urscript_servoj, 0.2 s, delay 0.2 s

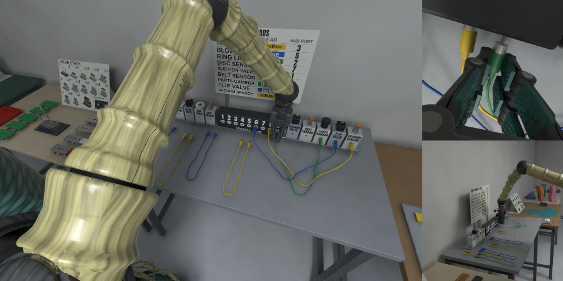R joints 115 -4 -26 83 39 -42 -40, 836 -397 64, 0 0 -100, 2 -100 0, 13. Torso joints 754. Base. Camera 114 -407 722, 64 30 -70, 37 -93 -7
servoj([2.0119, -0.0705, -0.4478, 1.4452, 0.6798, -0.7355, -0.6982])
rq_move(225)
set_torso([0.754])
set_base([0.000, 0.000, 0.0000])

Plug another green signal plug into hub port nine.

servoj([1.9973, -0.0702, -0.4523, 1.4102, 0.6734, -0.7540, -0.6804])
rq_move(255)
set_base([0.000, 0.000, -0.0003])
